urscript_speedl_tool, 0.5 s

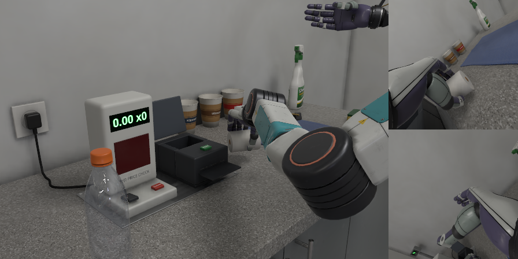R 367 -6 1091, -93 -15 -34, -35 7 93, 93, tips 15 -10 122, 21 103 119, 4 105 123, -13 105 119, -28 101 98. L 137 333 945, -7 91 41, 15 41 -90, 52, tips 16 -13 122, 21 -80 123, 3 -80 123, -13 -79 120, -28 -74 108. Camera 1317, -1 31 95, 100 2 0

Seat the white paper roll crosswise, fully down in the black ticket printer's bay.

speedl(in_tool([0.000, 0.000, 0.000, 0.00, 0.00, 0.00]), a=5) # right
rq_move(0) # right
set_thumb([0.000, 0.000, 0.000]) # right
set_index([0.000, 0.000, 0.000]) # right
set_middle([0.000, 0.000, 0.000]) # right
set_ring([0.000, 0.000, 0.000]) # right
set_little([0.000, 0.000, 0.000]) # right
speedl(in_tool([-0.126, -0.051, -0.137, -0.09, -0.19, -0.44]), a=5) # left
rq_move(154) # left
set_thumb([0.000, 0.000, 0.000]) # left
set_index([0.000, 0.000, 0.000]) # left
set_middle([0.000, 0.000, 0.000]) # left
set_ring([0.000, 0.000, 0.000]) # left
set_little([0.000, 0.000, 0.000]) # left
